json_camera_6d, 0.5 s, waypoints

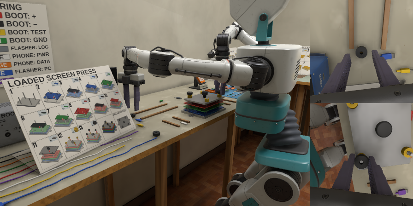R 335 -58 1193, 1 96 29, -47 -25 85, 29. L -111 20 1124, 1 96 28, 81 16 -56, 47. Base. Camera 390, -1 -96 -28
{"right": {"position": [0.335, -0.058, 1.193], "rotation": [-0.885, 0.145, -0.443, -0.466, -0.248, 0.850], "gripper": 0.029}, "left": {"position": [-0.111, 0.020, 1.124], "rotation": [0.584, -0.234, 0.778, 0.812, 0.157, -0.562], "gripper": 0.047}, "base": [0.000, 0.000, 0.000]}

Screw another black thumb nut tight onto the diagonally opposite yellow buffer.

{"right": {"position": [0.335, -0.058, 1.192], "rotation": [-0.761, -0.172, 0.625, 0.648, -0.225, 0.728], "gripper": 0.023}, "left": {"position": [-0.111, 0.020, 1.124], "rotation": [0.584, -0.234, 0.778, 0.812, 0.158, -0.562], "gripper": 0.047}, "base": [0.000, 0.000, 0.000]}
